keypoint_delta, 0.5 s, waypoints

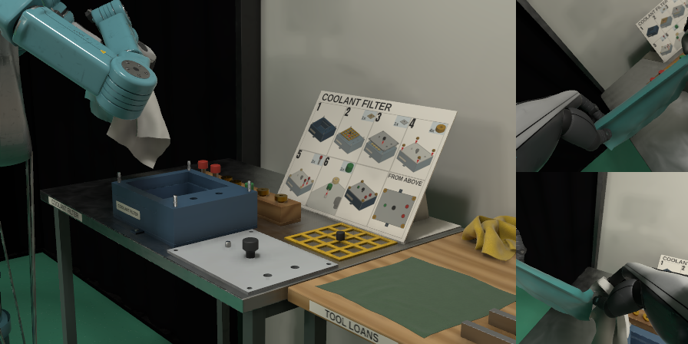R -306 212 1765, -33 84 43, 79 0 61, 0, tips 20 49 121, 20 57 126, 5 43 120. L -449 212 1950, 2 100 -9, -81 -3 -58, 0, tips 16 -42 122, 21 -55 124, 4 -57 125. Base. Camera 511, 0 24 97, 100 0 0

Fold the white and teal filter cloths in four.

R496500499506506490506506490t500522487i499474488m500499500 L501489484497501521497500522t501490496i499509497m500503499 B500500500
